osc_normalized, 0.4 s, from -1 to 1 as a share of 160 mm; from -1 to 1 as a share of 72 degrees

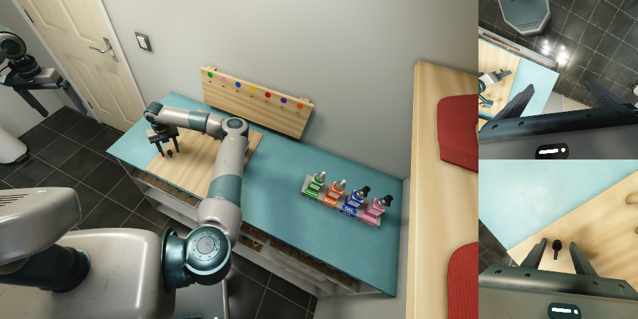R 637 -37 24, 0 0 -100, 31 -95 0, 61. L 640 291 306, 0 0 -100, 0 100 0, 128. Base. Camera -26 -279 894, 56 -9 -82, -11 -99 4

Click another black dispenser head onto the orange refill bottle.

[0.000, 0.004, -0.001, -0.002, 0.002, 0.000, 0.91, 0.000, 0.000, 0.000, 0.000, 0.000, 0.000, -1.00, 0.000, 0.000, 0.000]
